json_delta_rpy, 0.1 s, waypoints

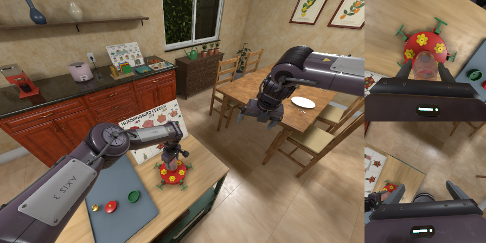R 549 -342 413, 27 -11 -96, -38 -92 -1, 110. L 575 18 108, 0 0 -100, -77 63 0, 68. Base. Camera 142 -9 805, 75 -5 -66, -7 -100 0

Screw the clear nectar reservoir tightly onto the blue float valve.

{"right": {"position": {"x": 0.2, "y": -0.7, "z": -0.3}}, "left": {"position": {"x": -0.8, "y": 0.2, "z": -0.8}, "rotation": {"roll": 0.0, "pitch": -0.2, "yaw": 9.8}}}
